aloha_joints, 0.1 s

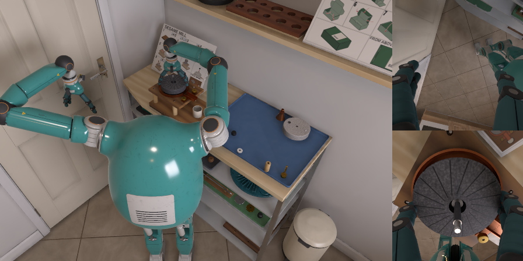R joints 112 32 -88 65 -71 86 -38, 545 -29 159, 2 -1 -100, 3 -100 1, 126, tips 0 -76 144, 12 75 145, -12 74 146. L joints 80 121 -50 131 -57 94 -74, 252 378 239, 0 -1 -100, -35 -94 1, 126, tips 0 75 145, 12 -74 147, -12 -74 147. Torso joints 480. Base. Camera -796 -186 1198, 69 2 -73, 2 -100 0
[1.402, 2.113, -0.867, 2.294, -0.994, 1.638, -1.296, 1.00, 0.000, 0.075, 0.145, 0.012, -0.074, 0.147, -0.012, -0.074, 0.147, 1.952, 0.565, -1.544, 1.137, -1.245, 1.500, -0.657, 1.00, 0.000, -0.076, 0.144, 0.012, 0.075, 0.145, -0.012, 0.074, 0.146, 0.480, 0.000, 0.000, 0.000]

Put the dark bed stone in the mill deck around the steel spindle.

[1.401, 2.114, -0.869, 2.296, -0.994, 1.636, -1.296, 1.00, 0.000, 0.075, 0.145, 0.012, -0.074, 0.147, -0.012, -0.074, 0.147, 1.947, 0.565, -1.544, 1.142, -1.247, 1.497, -0.654, 0.95, 0.000, -0.043, 0.152, 0.012, 0.047, 0.153, -0.012, 0.049, 0.152, 0.481, 0.000, 0.000, 0.000]
